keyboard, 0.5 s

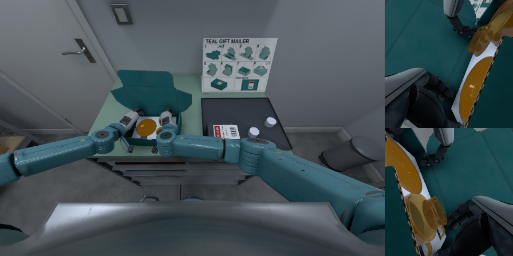R -94 516 388, 24 81 54, -39 -42 82, 50, tips 15 15 125, 21 80 126, 4 80 125. L -279 525 398, -11 83 55, -43 46 -77, 52, tips 15 -13 125, 21 -80 125, 4 -80 125. Base. Head 0 56. Camera 583, 0 83 56, 100 0 0

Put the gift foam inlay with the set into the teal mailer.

R> d2 f10 j2 x15 thumb 0 -3 0 L> d1 f4 j2 x15 thumb -1 1 0
